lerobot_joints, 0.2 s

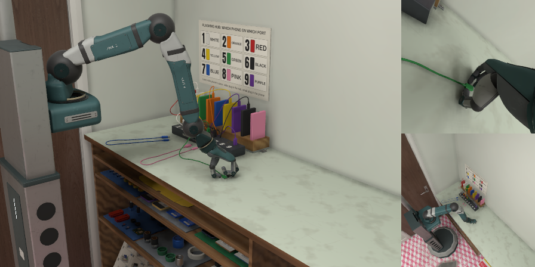R joints 33 63 106 -25 -3, 514 -277 -5, -3 -2 -100, 86 -51 -1, 8, tips 17 30 106, 18 63 107, 7 44 74. Torso joints 742. Base. Camera -549 -1573 732, 56 76 -32, 80 -60 -1
{"j1.pos": 32.9, "j2.pos": 62.9, "j3.pos": 106.4, "j4.pos": -25.5, "j5.pos": -3.0, "grip.pos": 9, "thumb_x.pos": 17.2, "thumb_y.pos": 30.2, "thumb_z.pos": 106.5, "index_x.pos": 17.9, "index_y.pos": 63.1, "index_z.pos": 106.7, "middle_x.pos": 6.6, "middle_y.pos": 43.9, "middle_z.pos": 73.7, "t1.pos": 741.5, "forward.pos": 0.0, "left.pos": 0.0, "turn_left.pos": 0.0}

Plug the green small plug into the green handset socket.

{"j1.pos": 32.9, "j2.pos": 63.2, "j3.pos": 106.1, "j4.pos": -25.3, "j5.pos": -3.1, "grip.pos": 3, "thumb_x.pos": 17.3, "thumb_y.pos": 34.2, "thumb_z.pos": 106.5, "index_x.pos": 17.8, "index_y.pos": 59.2, "index_z.pos": 107.7, "middle_x.pos": 6.6, "middle_y.pos": 44.0, "middle_z.pos": 73.9, "t1.pos": 741.2, "forward.pos": 0.0, "left.pos": 0.0, "turn_left.pos": 0.0}
